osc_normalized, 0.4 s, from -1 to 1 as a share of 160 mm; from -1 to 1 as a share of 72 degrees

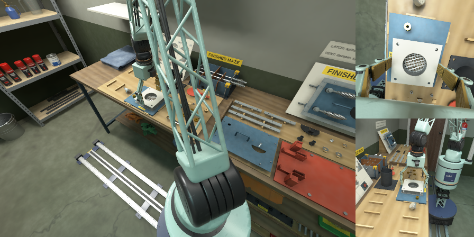R 594 -389 51, 0 0 -100, 0 -100 0, 155. Base. Camera 24 144 678, 37 -56 -74, -83 -55 0

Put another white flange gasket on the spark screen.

[0.009, 0.000, -0.031, -0.001, 0.000, -0.007, -0.68, 0.000, 0.000, 0.000]
